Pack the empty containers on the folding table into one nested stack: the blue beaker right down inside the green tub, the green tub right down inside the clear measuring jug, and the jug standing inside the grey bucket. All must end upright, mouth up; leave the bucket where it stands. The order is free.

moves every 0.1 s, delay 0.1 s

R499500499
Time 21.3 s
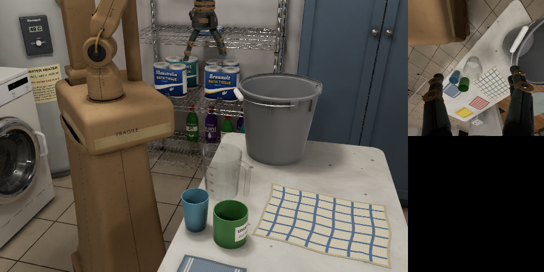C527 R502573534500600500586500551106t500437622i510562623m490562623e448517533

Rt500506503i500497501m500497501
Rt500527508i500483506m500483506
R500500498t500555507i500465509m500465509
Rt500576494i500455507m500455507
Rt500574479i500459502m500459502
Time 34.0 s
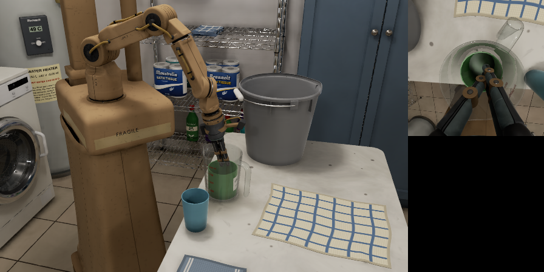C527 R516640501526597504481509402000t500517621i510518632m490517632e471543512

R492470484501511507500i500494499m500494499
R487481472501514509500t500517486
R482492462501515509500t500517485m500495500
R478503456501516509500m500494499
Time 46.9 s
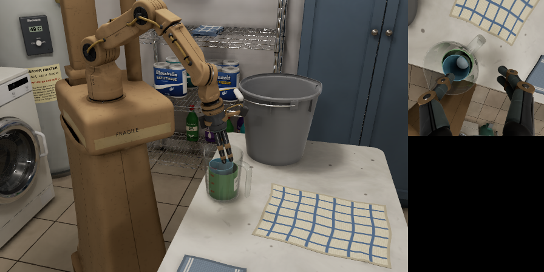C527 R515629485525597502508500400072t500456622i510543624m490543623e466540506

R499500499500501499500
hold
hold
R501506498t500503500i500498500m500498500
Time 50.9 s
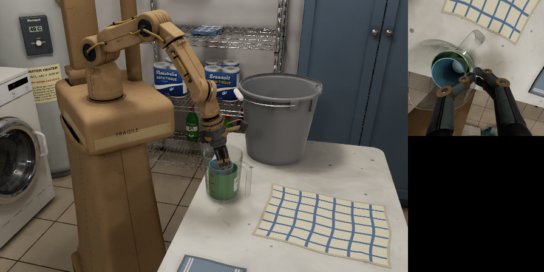C527 R515639484526597502508500400000t500493621i510502622m490502622e468547503

R499481500505503500500
R498469501508505500500
R498459504510505501500
R498454508511505501500i500482489m500479487
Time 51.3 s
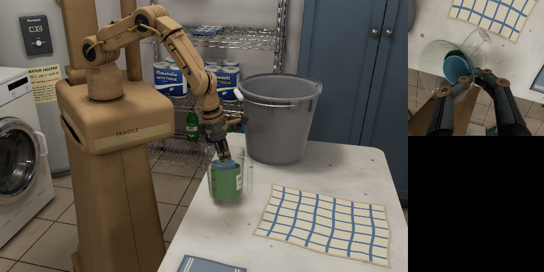C527 R515631484526596507503507400000t500492621i510501621m490503622e466543503

R497452512511504501500
R498451515510503501500
R498452517508502501500
R498454520507501502500
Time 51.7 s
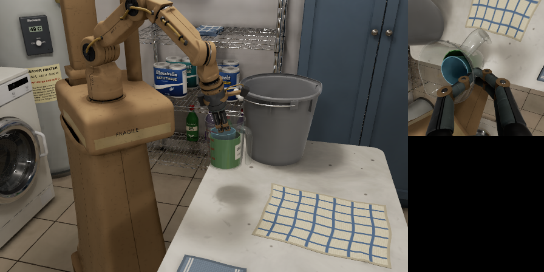C527 R515610490526595520497521402000t500492621i510501621m490502622e461533506

R499455522506500502500
R501456524505500501500
R502457527504499501500
R503458529504499501500
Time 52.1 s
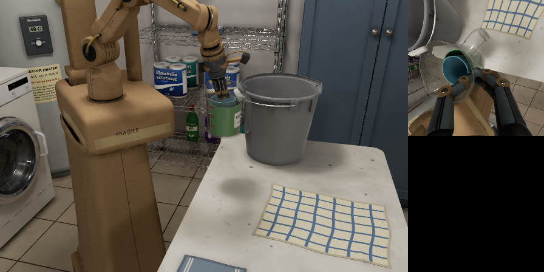C527 R515590500524593526495528404000t500492621i510501621m490502622e456526512

R506461531
R510465534503501500500
R513469537503503499500
R517476539503504498500
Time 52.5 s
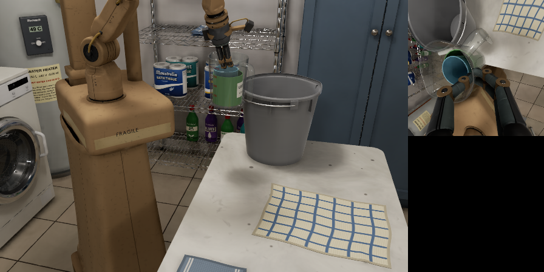C527 R519571516524593529494531405000t500492621i510501621m490502622e456523520

R521483540503505497500
R524489542502506496500
R525493542501506495500
R525497540501506494500
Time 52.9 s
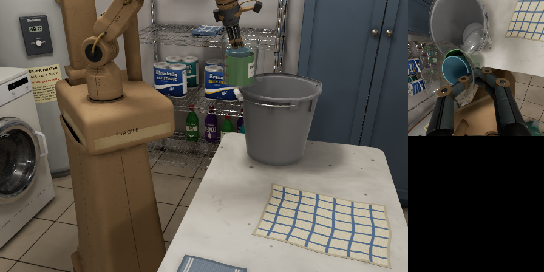C527 R529564535530591528488532406000t500492621i510501621m490502622e461525528

R525499538500506493500t500525483i500483490
R522500533500506493500
R518500527500505494500
R513500521501503495500
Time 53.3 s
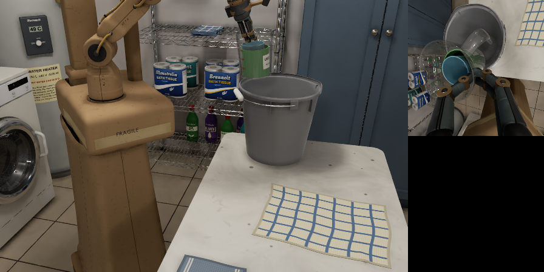C527 R538564549538589523482532407000t500492621i510501621m490502622e465529534

R510500515501502496500
R505500507
hold
hold
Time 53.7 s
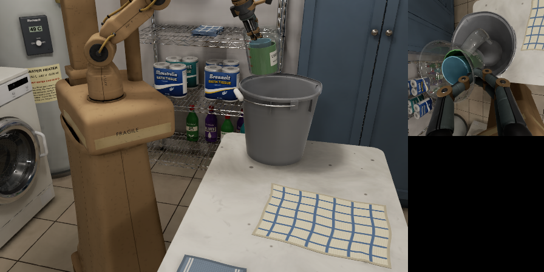C527 R543565557543587522480533408000t500492621i510501621m490502622e468532538

R499499499501500499500
R499499499
hold
hold
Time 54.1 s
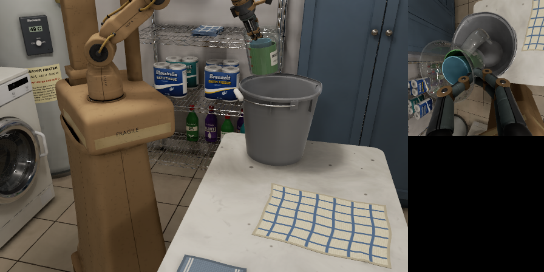C527 R543565557544587522481533408000t500492621i510501621m490502622e467532538

hold
hold
R498500498i500483491m500478486
hold
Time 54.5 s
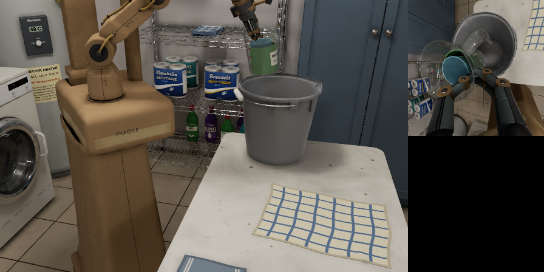C527 R543565557544587522481533408000t500492621i510501621m490502622e467532538

R499499498
hold
hold
R501511499501502501500
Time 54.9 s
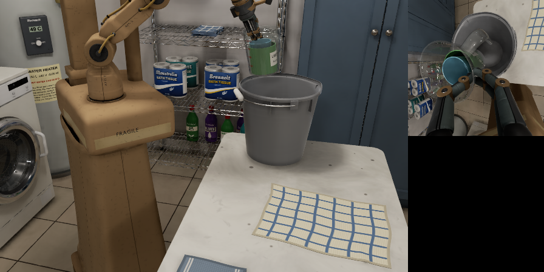C527 R543565557544587522481533408000t500492621i510501622m490502622e467532538

R504523499502504504500
R507532499503505505500
R509539499503505505500
R509542500503505504500
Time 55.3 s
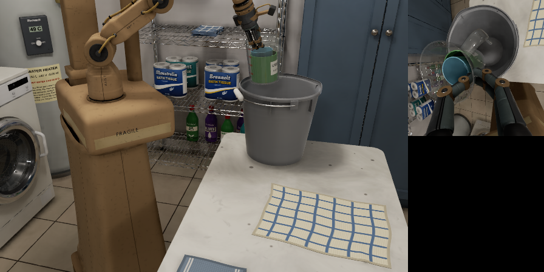C527 R545574557540589522474534409000t500492621i510501622m490502622e470535538

R510542500502505503500
R510541500501504502500
R509541500500502500500
R509540500498501498500
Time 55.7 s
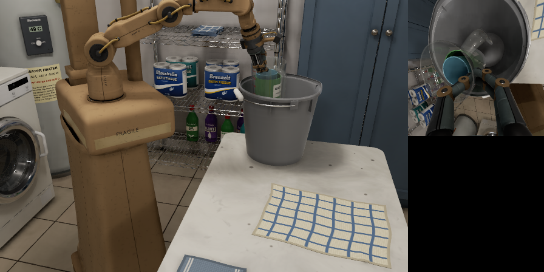C527 R551596557536591521466534412000t500492621i510501622m490502622e477548539

R508539500497499497500
R507536500496498497500
R506533500494497496500
R504530500493495495500
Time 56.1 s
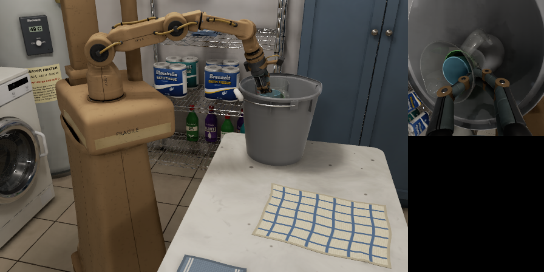C527 R554612558538591517468531411000t500492621i510501622m490502622e479556540

R503527500493494495500
R502522500493494496500
R501518500494494496500
R500514501495495497500
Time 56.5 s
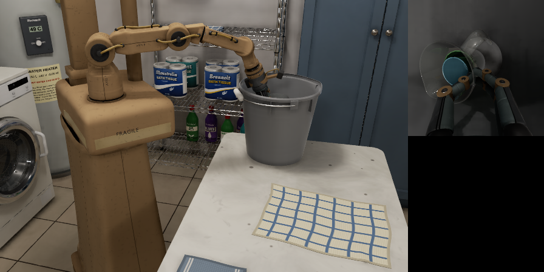C527 R557626558543590510478521405000t500492621i510501622m490502622e480564543

R499511501495495497500
R499508500496496497500
R499506499497497498500
R498505499498497499500
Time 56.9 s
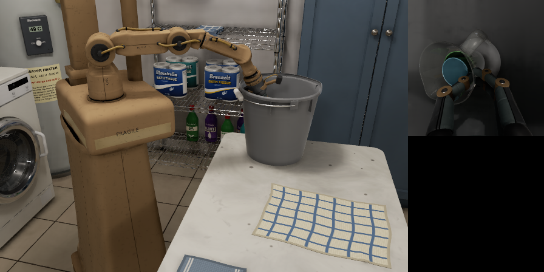C527 R557631559546589506485515402000t500492621i510501622m490502622e480566544

R498503500498498499500
R499501500
hold
hold
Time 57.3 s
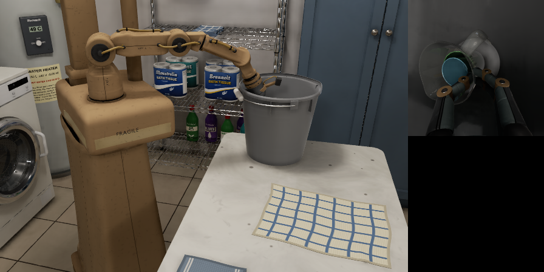C527 R557633559546589505488511401000t500492621i510501622m490502622e480567545

hold
hold
hold
R498498499
hold
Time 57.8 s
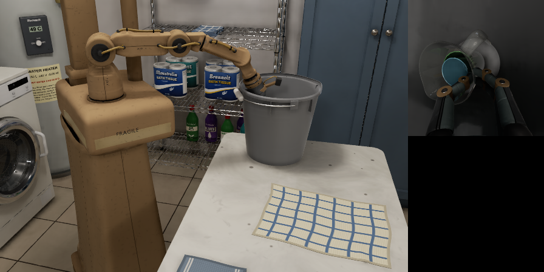C527 R557633559546588505488512401000t500492621i510501622m490502622e480567545

hold
R498499498t500520488i500488493m500483490
Rt500507497i500496498m500494497
R498499499t500499500i500501500m500501500
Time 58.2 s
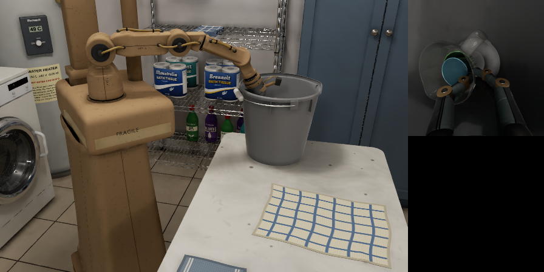C527 R557633559546588505488512401000t500492621i510501622m490502622e480567545

Rt500499500i500501500
Rt500499499i500502500m500502500
Rt500499499i500502499m500503500
Rt500495499i500507499m500508500
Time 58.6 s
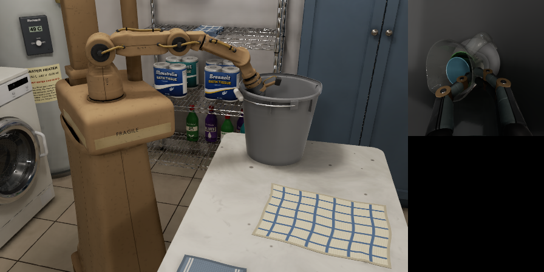C527 R557632559547588505488512401001t500489622i510504623m490504622e480567545

Rt500488500i500517500m500516501
Rt500485501i500524500m500518501
Rt500490501i500522500
Rt500496500i500516498
